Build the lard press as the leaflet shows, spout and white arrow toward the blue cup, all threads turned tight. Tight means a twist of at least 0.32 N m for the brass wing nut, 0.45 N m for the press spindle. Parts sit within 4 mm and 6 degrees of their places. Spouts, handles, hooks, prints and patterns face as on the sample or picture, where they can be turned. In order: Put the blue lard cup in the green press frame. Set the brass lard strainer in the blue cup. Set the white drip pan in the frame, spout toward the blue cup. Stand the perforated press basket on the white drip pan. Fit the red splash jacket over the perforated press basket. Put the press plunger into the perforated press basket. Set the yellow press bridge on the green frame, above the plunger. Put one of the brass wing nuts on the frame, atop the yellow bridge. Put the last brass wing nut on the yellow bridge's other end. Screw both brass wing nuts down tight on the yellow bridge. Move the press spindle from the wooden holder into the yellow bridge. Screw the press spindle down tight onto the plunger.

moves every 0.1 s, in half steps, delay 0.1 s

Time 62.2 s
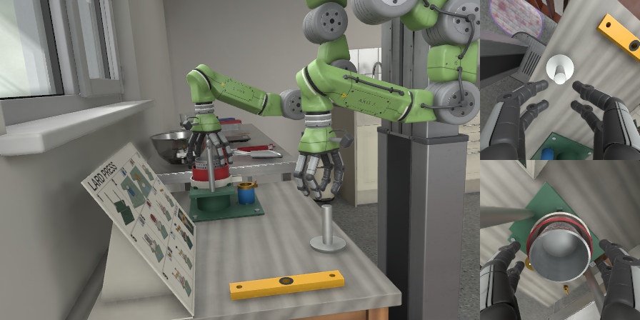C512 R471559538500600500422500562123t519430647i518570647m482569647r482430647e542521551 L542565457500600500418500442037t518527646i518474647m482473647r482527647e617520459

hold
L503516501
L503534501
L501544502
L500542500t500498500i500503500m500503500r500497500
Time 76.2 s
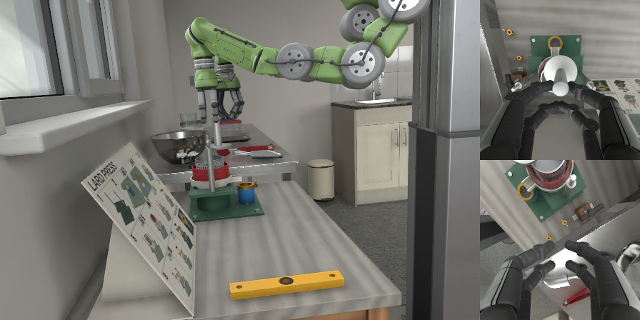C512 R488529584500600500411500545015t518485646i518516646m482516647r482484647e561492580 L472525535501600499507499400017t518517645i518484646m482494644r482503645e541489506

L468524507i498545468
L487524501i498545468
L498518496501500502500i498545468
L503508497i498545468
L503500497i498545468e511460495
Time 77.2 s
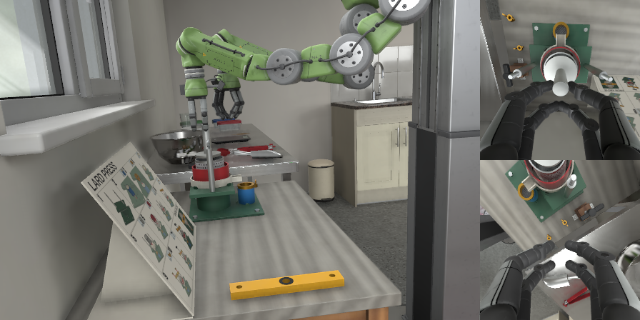C512 R488529584500600500411500545015t518485646i518516646m482516647r482484647e561492580 L466532537500600500510500400017t518517645i518484646m482494644r482503645e534492508

Li498545468
Li498545468
L506494498i498545468
Li498545468
L505494496i498545468
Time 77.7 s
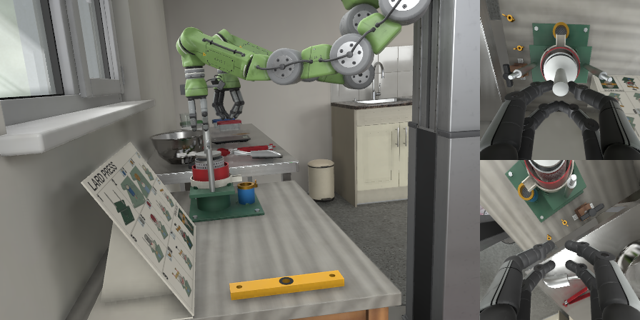C512 R488529584500600500411500545015t518485646i518516646m482516647r482484647e561492580 L466532537500600500510500400017t518517645i518484646m482494644r482503645e534492508

Li498545468
Li498545468
Li498545468
L506500498i498545468
L506508498502500499500t501470484i498545468
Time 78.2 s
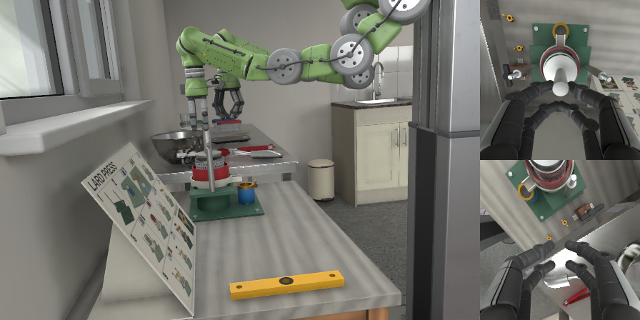C512 R488528584500600500411500545015t518485646i518516646m482516647r482484647e561492580 L466532537500600500510500400017t518517645i518484646m482494644r482503645e534492508

L506512498i498545468
L505510496i498545468
L504514498i498545468
L504522498i498545468
L504534498i498545468
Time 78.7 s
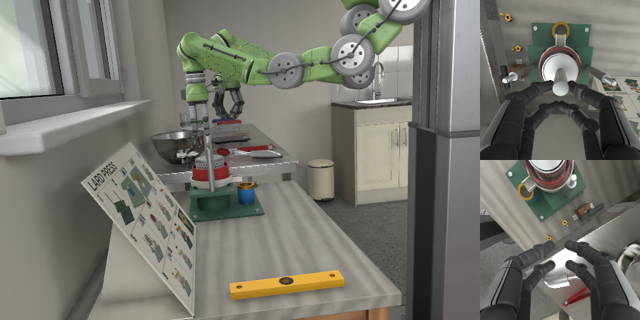C512 R488528584500600500411500545015t518485646i518516646m482516647r482484647e561492580 L466536537500600501510501400017t519517645i518484646m482494644r482503645e535494507

L504550498i498545468
L504558498i498545468
L504554498i498545468e503534497
L504540498i498545468e501526497
L504524498i498545468e501512497
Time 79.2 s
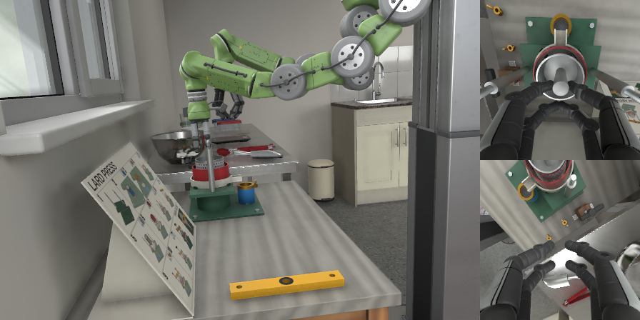C512 R488529584500600500411500545015t518485646i518516646m482516647r482484647e561492580 L466550537501600501510501400017t519517645i518484646m482494644r482503645e536502507

L503506497i498545468
Li498545468
L504498498i498545468
Li498545468
Li499545468
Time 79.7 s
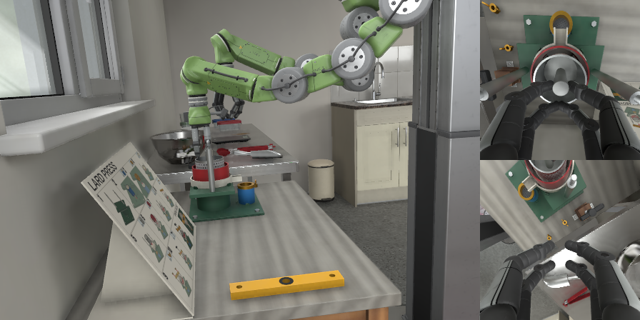C512 R488528584500600500411500545015t518485646i518516646m482516647r482484647e561492580 L466553537500600501510501400017t519517645i518484646m482494644r482503645e537504507

L503500497t500484493i499526487m500523487r500477486
Lt500501500i500501500m500501500r500499500
Li500499500m500499500r500501500
Lt500501500i500499500m500499500r500501500
Lt500501500i500499500m500499499r500501499
Lt500502500i500498500m500499500r500502500
Lt500509500i500493499m500488500r500512500
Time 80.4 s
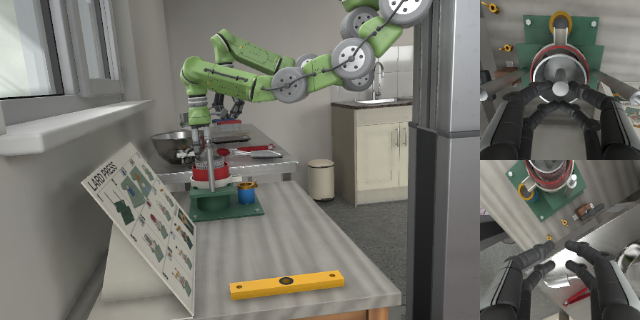C512 R488528584500600500411500545015t518485646i518516646m482516647r482484647e561492580 L466553537501600501510501400023t519520646i518481647m482491645r482506645e536504507

Lt500508501i500493500m500486501r500517501
Lt500505501i500496500m500487501r500515501
Lt499500501
L502486499t499497500r500504500
L502466499m500498501r500502500
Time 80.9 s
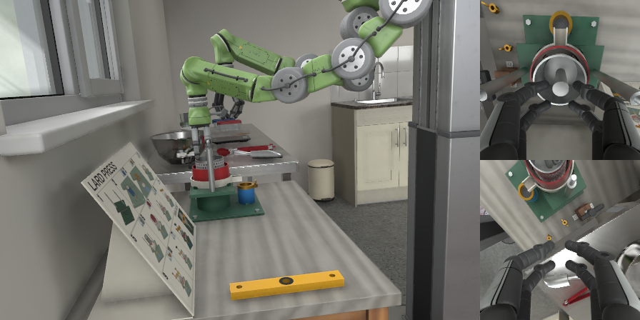C512 R488528584500600500411500545015t518485646i518516646m482516647r482484647e561492580 L466553537501600501510501400036t519527647i518475646m482477646r482523646e536504507

L506444489t500505500i500493500m500492501r500508500
L514428472t500507500m500492500r500508500
L523422447m500493500r500507500
L533422420i500497500
L542438399
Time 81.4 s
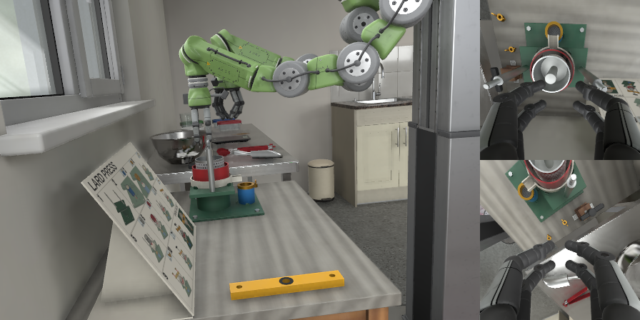C512 R488529584500600500411500545015t518485646i518516646m482516647r482484647e561492580 L469537529500600501510501400047t518532647i518469646m482469647r482531646e537500504

L544460385
L546488380
L546516380
L544540385
L542556390497500499500
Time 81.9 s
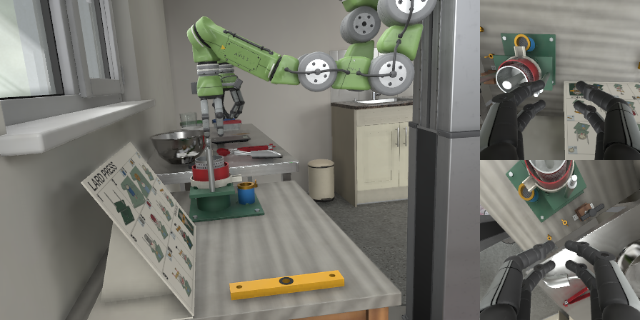C512 R488528584500600500411500545015t518485646i518516646m482516647r482484647e561492580 L480532500499600502510502400048t518532647i518468646m482468647r482532646e550497489

L541564393
L543568397
L543568399
L543568399
L543566397
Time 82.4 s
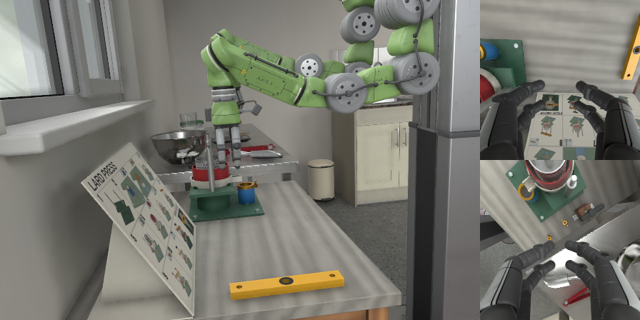C512 R488528584500600500411500545015t518485646i518516646m482516647r482484647e561492580 L490549472500600501510501400048t518532647i518468646m482468647r482532646e562511477

L545564396
L545560396
L547556397
L548552394
L550550394
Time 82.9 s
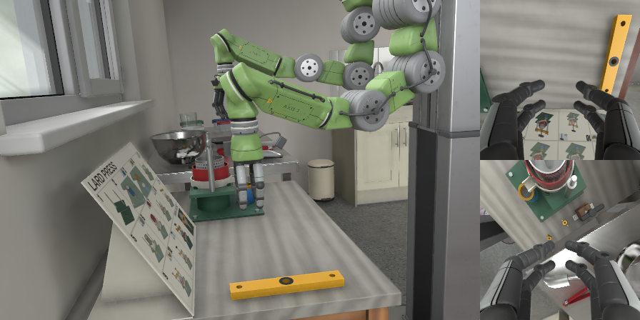C512 R488528584500600500411500545015t518485646i518516646m482516647r482484647e561492580 L502566444500600501510501400048t518532647i518468646m482468647r482532646e572521469

L550548394
L548548394
L545548402
L539546418
L527540442
